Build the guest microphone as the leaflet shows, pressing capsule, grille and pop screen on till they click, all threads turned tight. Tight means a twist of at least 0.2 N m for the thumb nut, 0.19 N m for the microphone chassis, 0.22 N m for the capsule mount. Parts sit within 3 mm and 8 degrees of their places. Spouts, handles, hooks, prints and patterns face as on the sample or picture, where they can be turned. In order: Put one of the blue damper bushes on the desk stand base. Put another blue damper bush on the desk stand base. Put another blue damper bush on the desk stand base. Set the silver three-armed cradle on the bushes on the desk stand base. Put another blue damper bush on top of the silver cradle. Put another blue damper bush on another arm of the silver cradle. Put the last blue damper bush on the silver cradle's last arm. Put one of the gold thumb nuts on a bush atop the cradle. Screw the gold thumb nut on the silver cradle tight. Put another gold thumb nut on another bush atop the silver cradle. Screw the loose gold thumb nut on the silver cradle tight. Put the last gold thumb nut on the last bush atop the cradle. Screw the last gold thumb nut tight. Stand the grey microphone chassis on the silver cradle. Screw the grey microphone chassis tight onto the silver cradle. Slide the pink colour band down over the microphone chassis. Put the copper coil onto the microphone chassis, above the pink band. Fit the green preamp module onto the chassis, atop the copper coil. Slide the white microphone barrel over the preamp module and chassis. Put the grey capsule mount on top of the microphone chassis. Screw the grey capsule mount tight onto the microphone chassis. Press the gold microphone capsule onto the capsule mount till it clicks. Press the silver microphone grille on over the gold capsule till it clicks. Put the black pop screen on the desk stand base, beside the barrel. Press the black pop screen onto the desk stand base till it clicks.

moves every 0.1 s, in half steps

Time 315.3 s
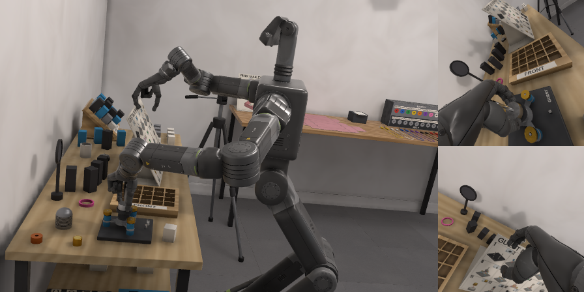C515 R447593691500600500401500511045t515517624i524577625m507577626r490540566l479540559e497574759 L450648587500600500543500410033t516481624i524433625m506432625r489457556l478458551e528588536

hold
L503498501t501479495i498511497
L503500501500502500500
L503500503500520500500
L503500503498540501500
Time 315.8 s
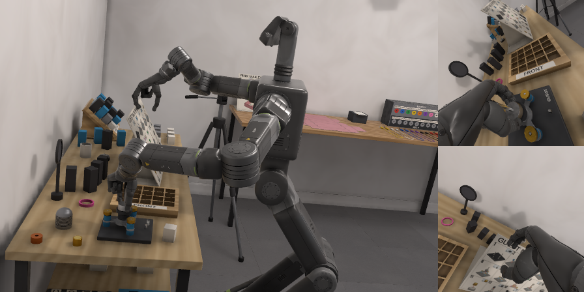C515 R447593691500600500401500511045t515517624i524577625m507577626r490540566l479540559e497574759 L450648587500600500538500408033t516481624i524433625m506432625r489457556l478458551e527589536

L503500503500566500500
L503500503500586500500
L503500503500596500500
L503500503498600501500e425522553
L505500502498600501500
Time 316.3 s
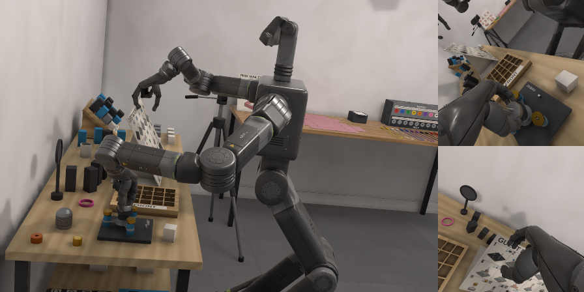C515 R447593691500600501401500511045t515517624i524577625m507577626r490540566l479540559e497573759 L451649587499600500467500406033t516481624i524433625m506433625r489457556l478458551e513597547

L505500502500594500500t499478495
L503498503499580498500e446498542
L503498503499560498500e460486528
L503498503498532501500
hold
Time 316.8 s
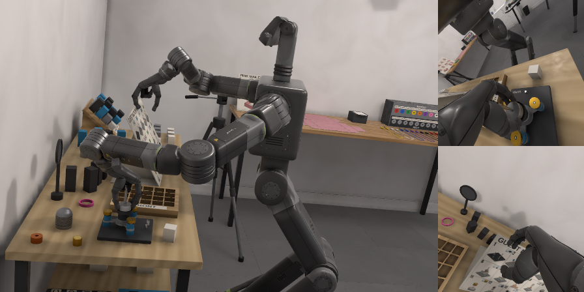C515 R447593691500600501401500511045t515517624i524577625m507577626r490540566l479540559e497573759 L451648587500600501420501440033t516481624i524434625m506433625r489457556l478458551e501596555

L502500504500502500500
Lt498479495
hold
L502500504498498501500t498484497i499508498m500506498
L502500504498494501500t499494499i500503499m500502499
